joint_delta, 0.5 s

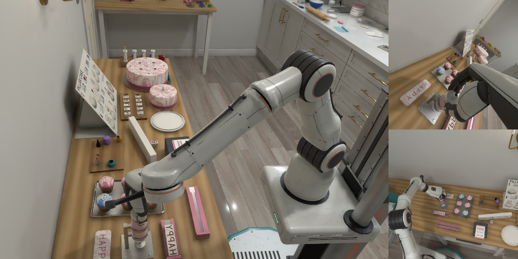R joints -26 27 95 -63 81 94, 638 129 984, 3 1 -100, 31 -95 0, 38, tips 22 36 176, 34 95 178, 9 97 178, -15 61 79, -31 60 72. Torso joints 541. Base. Camera 579 708 1734, -11 -79 -60, -99 8 8

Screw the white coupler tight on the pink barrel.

R541682204487936594485t504517496i499492498m500491497r500500500l501499501 B500500500
